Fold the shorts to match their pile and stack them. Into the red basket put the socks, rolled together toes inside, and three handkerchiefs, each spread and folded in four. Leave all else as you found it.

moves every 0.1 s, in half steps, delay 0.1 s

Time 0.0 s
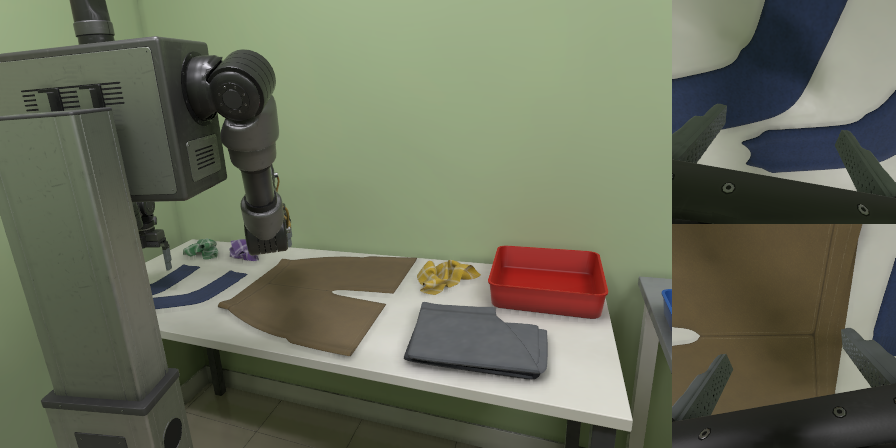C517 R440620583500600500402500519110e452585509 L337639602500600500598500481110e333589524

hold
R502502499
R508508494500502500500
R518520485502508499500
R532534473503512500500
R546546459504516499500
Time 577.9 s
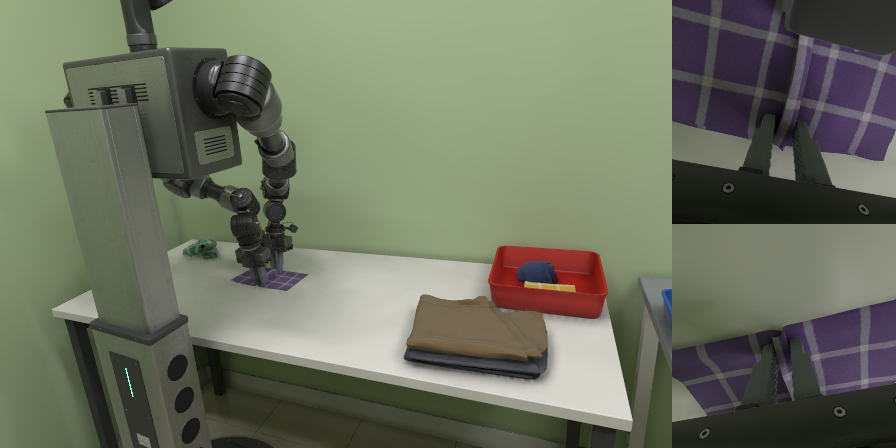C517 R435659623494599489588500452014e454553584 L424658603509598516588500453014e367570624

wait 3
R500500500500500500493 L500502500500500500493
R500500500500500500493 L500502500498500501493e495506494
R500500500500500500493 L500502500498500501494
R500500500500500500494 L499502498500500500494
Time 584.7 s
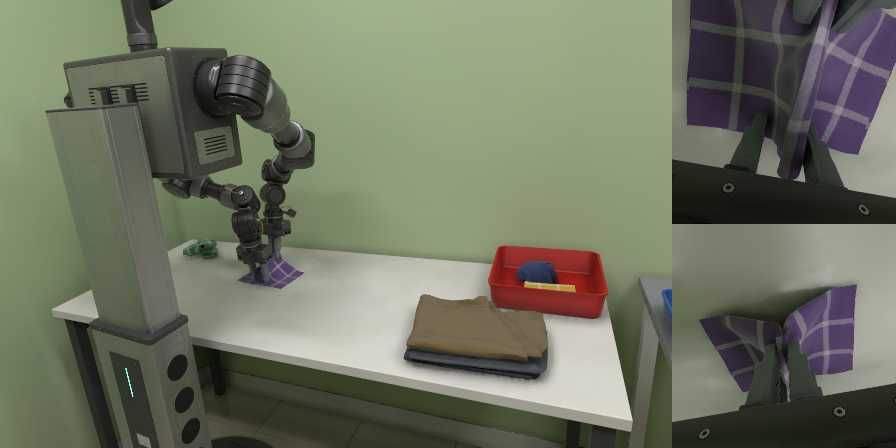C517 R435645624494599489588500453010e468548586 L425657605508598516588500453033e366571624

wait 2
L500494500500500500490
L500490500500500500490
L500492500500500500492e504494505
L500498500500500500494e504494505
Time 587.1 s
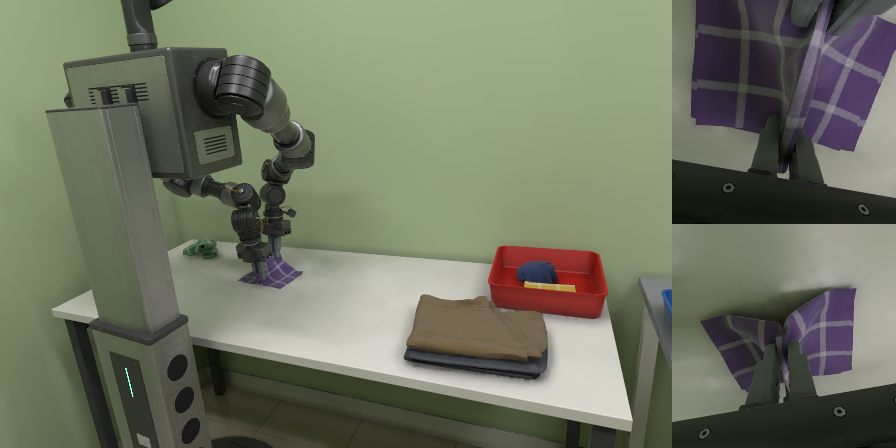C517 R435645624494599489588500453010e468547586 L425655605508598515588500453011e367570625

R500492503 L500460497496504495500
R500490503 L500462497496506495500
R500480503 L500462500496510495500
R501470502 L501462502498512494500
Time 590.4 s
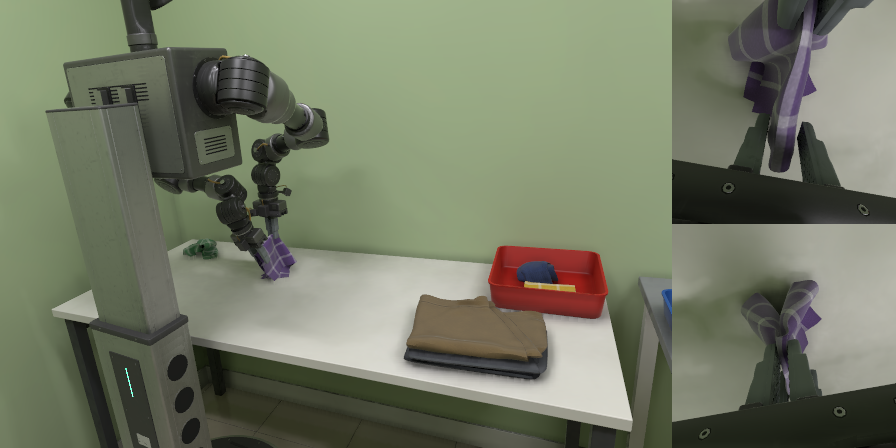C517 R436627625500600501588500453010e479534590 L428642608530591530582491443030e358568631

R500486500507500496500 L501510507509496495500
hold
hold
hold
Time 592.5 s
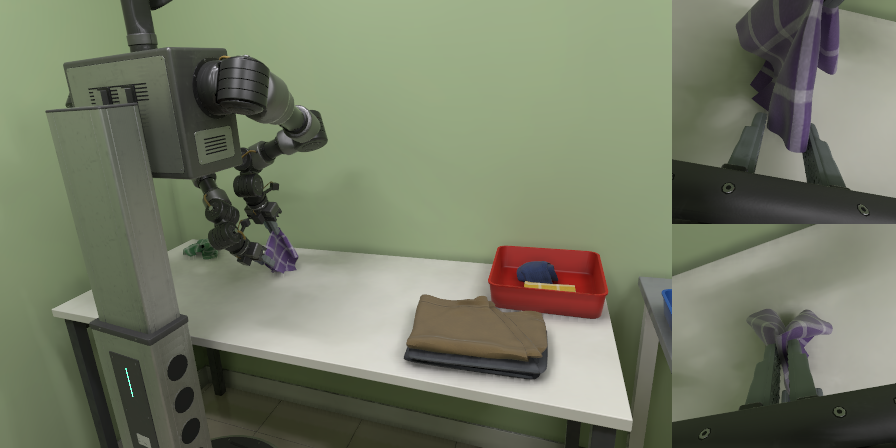C517 R437623628524586546588501453010e476536590 L431645613545567559583494444036e378557631

L501502502504500499500
hold
hold
R502500499
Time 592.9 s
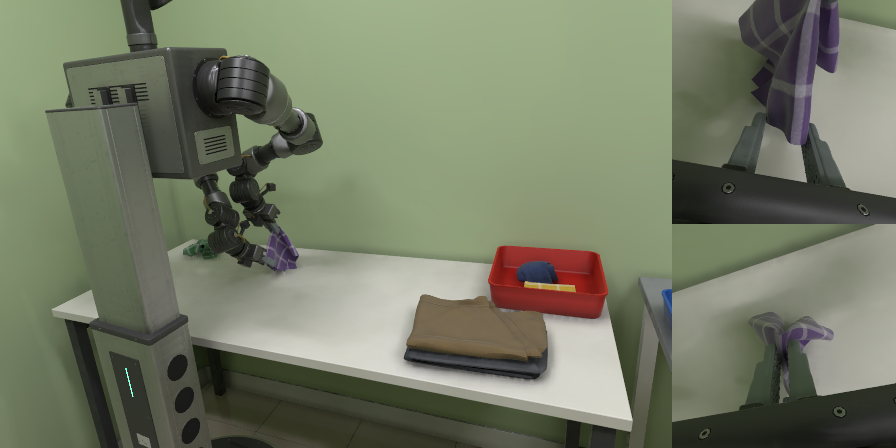C517 R438623628528581552588500453010e472538590 L431646614546564561583495444036e380557630

hold
hold
hold
R506500510 L505498509
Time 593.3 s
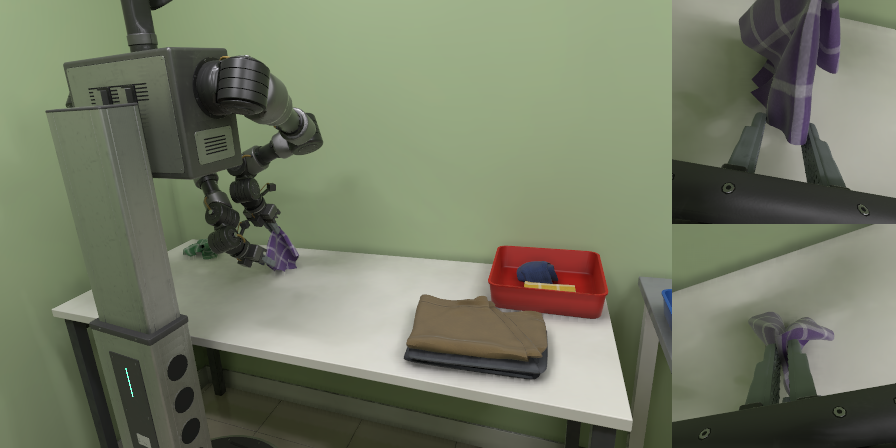C517 R438623628528581552588500453010e473538590 L431646614546564561583495444036e380557630

R511502522503500500500 L511498517
R515502527504500499500 L515500524
R515502527504500499500 L515500524
R513500525 L514500522
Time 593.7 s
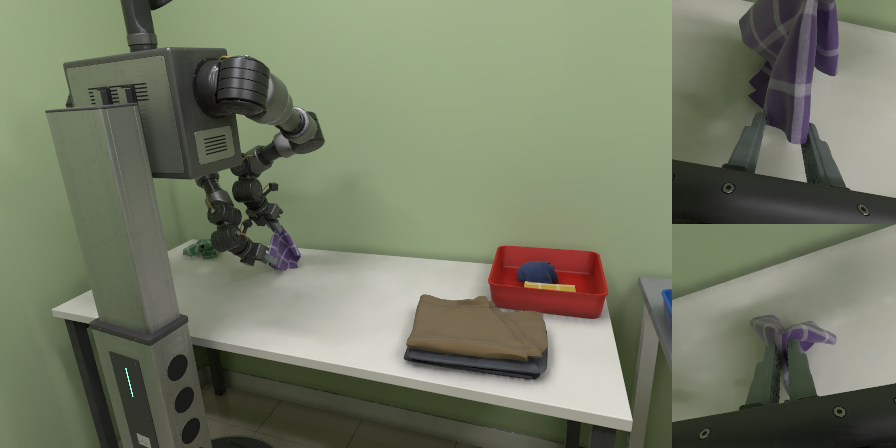C517 R440623633528580553588500453010e474537590 L433646618546564562583495444036e381555631

R513500525503500497500 L512500521e494496508
R509500516 L509500514
hold
hold
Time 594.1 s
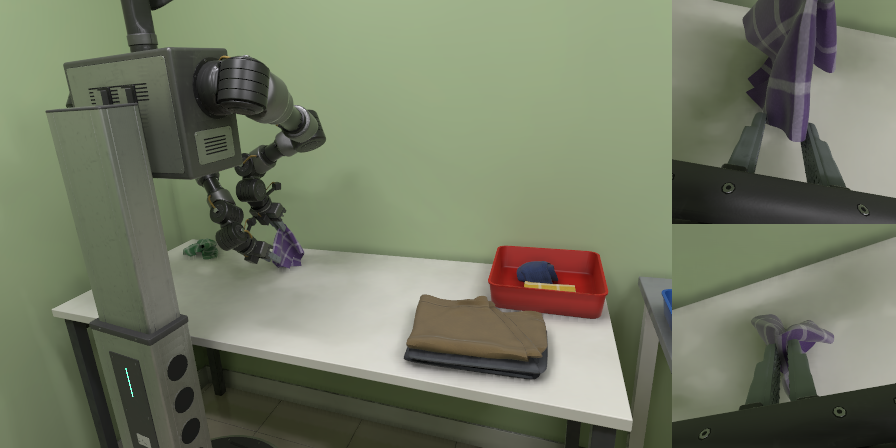C517 R442623636529579554588500453010e475536590 L435646621546564562583495444036e380555632

hold
hold
hold
hold
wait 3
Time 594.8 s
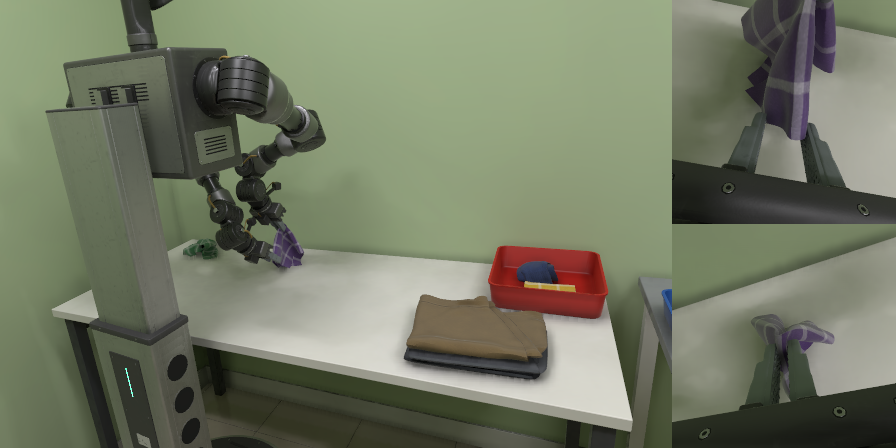C517 R442623636529579554588500453010e475536590 L435646621546564561583495444036e380555632

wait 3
L504506507
L507512515
L507510512
hold
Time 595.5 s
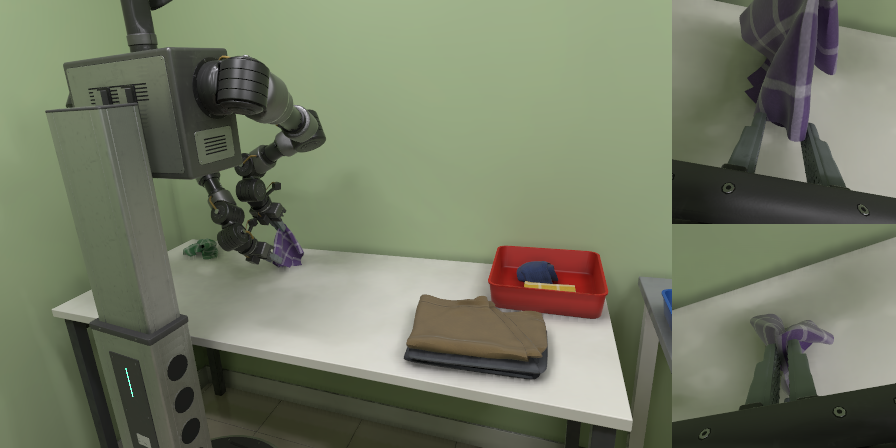C517 R442623636529579554588500453010e475536590 L436647622546564562583495444036e380555631

hold
hold
hold
hold
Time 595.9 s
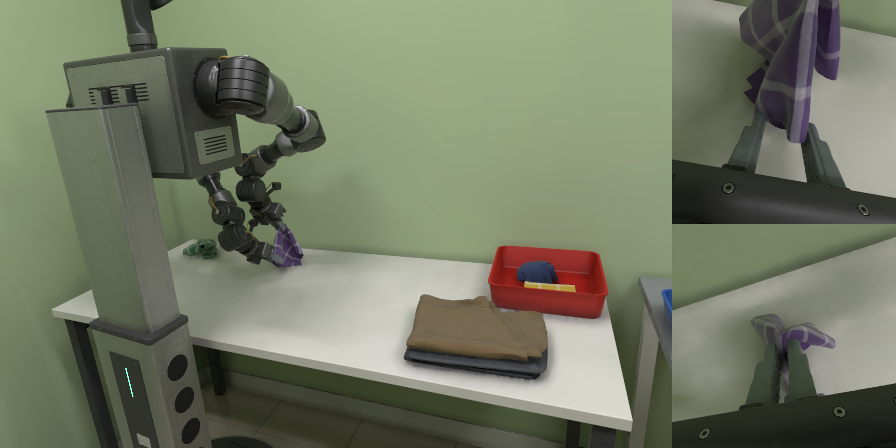C517 R442623636529579554588500453010e475536590 L436647623546564561583495444036e381555631

L502500496500500500489
L505498493
L505498493
hold
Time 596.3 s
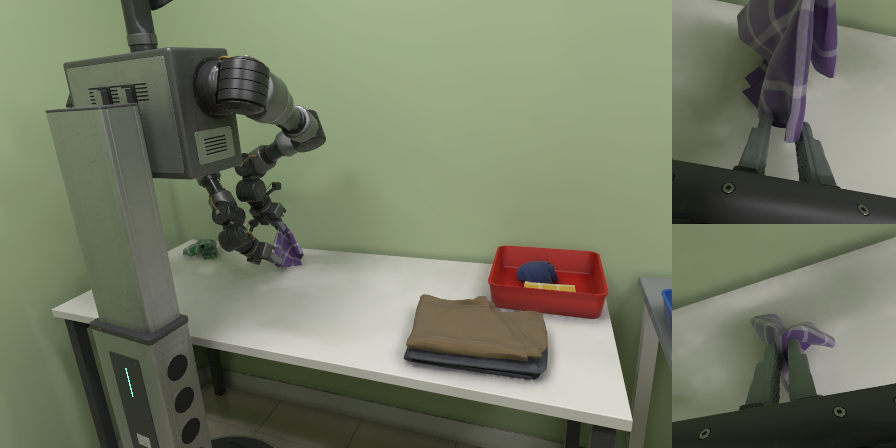C517 R442623636529579554588500453010e475536590 L437647622546564561583495444025e381555631

hold
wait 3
L500496494500500500490
L501494492
hold
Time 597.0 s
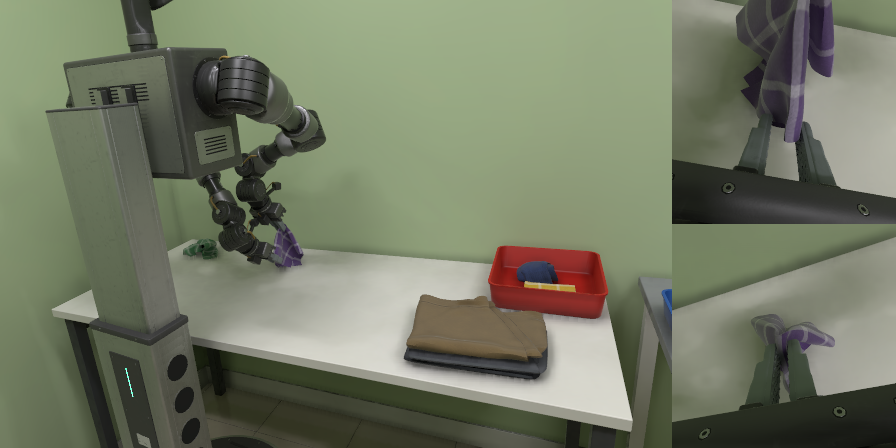C517 R442623636529579554588500453010e475536590 L437646621546564561583494444015e381555631

hold
hold
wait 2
Le490506501
Le478512502
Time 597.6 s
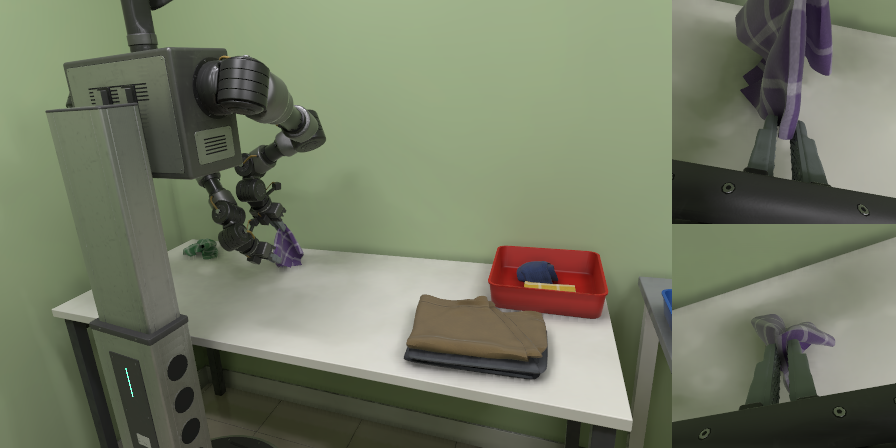C517 R442623636529579554588500453010e475536590 L437646621546564561583495444015e380556631

Le471518503
L500500500e473520502
Le475520498
Le474522493
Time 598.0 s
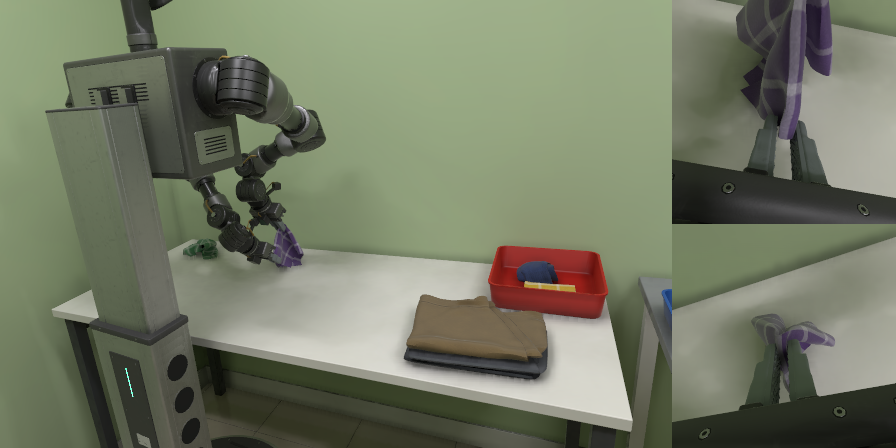C517 R442623636529579554588500453010e475536590 L437646621546564561583495444015e376559631

Le474524491
Le474528488
Le473528486
Le472530482
